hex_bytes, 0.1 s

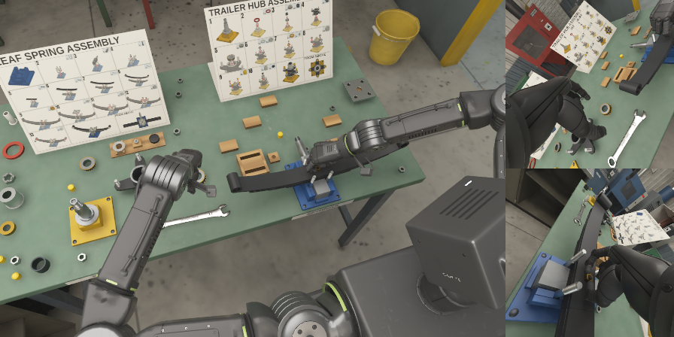R 211 900 499, -5 100 7, -100 -5 1, 1, tips 8 29 91, 22 47 92, 5 37 60, -8 35 53, -18 34 48. L -110 755 392, 0 100 0, -14 0 -99, 38, tips 13 -5 104, 12 -74 105, 6 -37 62, -8 -34 55, -18 -33 50. Base. Camera 988, 3 88 48, 100 -3 0

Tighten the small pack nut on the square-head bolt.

800800800800800800FFF8107FC7FC7E98067F7800800800800800800800800800800800800800800800889800800800800800800800800800800800800800800800800800800
